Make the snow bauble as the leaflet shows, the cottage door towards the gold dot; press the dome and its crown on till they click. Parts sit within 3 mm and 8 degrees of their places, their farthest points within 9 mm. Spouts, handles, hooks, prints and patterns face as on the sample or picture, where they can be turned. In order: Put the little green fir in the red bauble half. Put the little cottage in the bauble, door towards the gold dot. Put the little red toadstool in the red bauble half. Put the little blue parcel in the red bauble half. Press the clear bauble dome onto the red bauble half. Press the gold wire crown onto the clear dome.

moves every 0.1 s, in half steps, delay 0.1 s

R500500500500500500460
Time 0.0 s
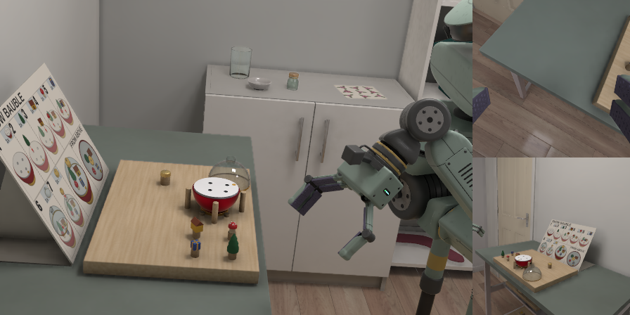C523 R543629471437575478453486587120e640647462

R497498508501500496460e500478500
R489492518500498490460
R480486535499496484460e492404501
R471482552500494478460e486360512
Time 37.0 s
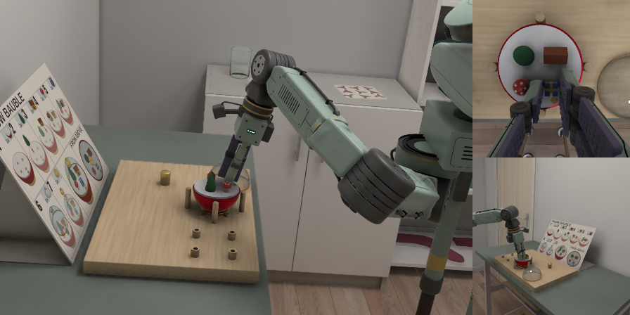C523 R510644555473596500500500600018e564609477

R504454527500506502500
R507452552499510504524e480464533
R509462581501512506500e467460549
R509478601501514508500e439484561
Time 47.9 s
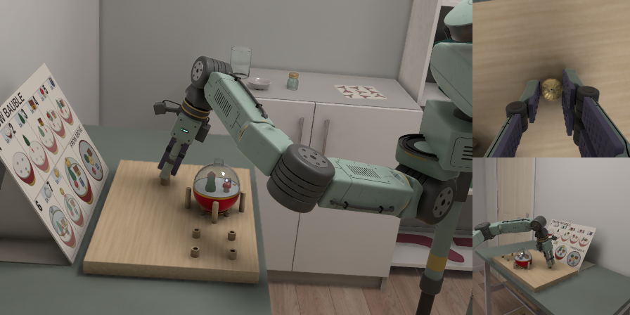C523 R475655579466594505514500599024e538618499

hold
hold
hold
hold
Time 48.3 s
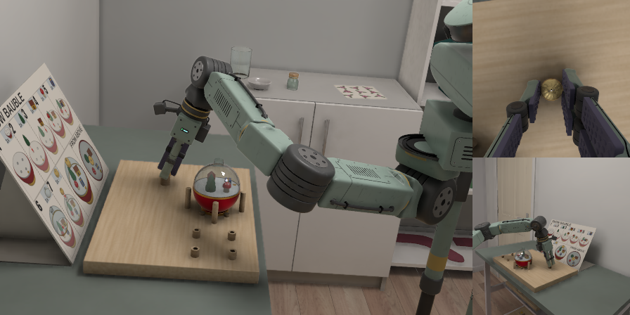C523 R475655579466594505514500599023e538618499

hold
R500488500
R500474500
R502460500
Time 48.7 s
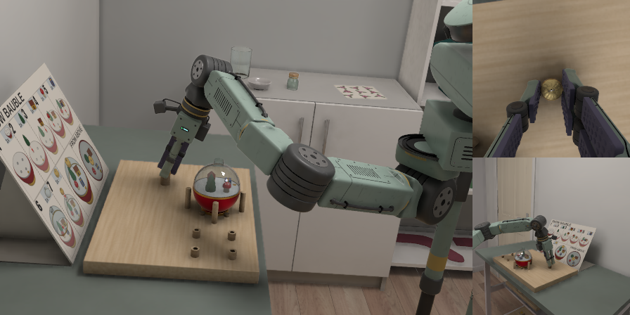C523 R475653579466594505514500599023e538618499

R505448497498500502500
R521438481495500505500e522462492
R540430466492502509500e537456476
R557432451490502510500e547462461
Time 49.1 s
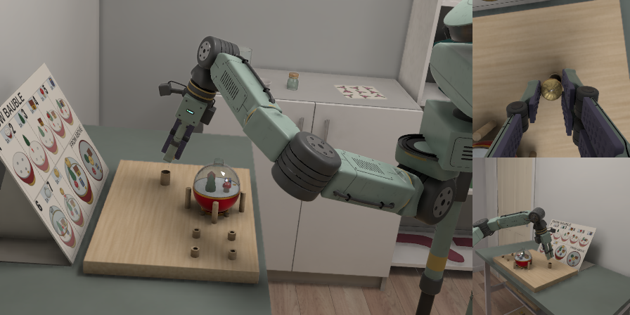C523 R478642577463593503514502599023e539613500

R564438444490502509500e554466456
R569442439490502509500
R574446437488504510500
R574454435488504510500
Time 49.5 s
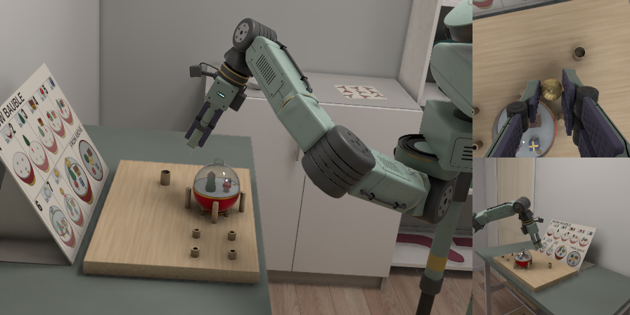C523 R492628565456590497515510598023e551605490

R569466439490502509500e561494454
R552490454493500505500e549500464
R534510469493500503500
R515518486
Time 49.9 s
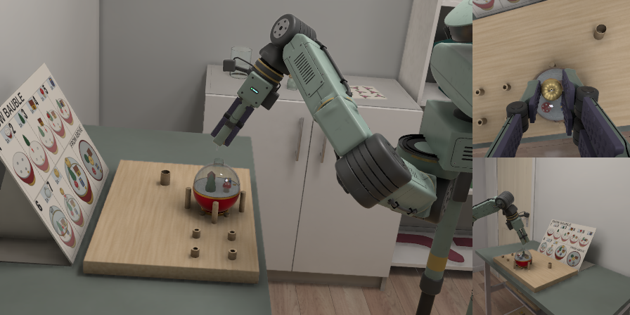C523 R505623554450586493516517597023e563604480

R503512496
R500508500
hold
hold
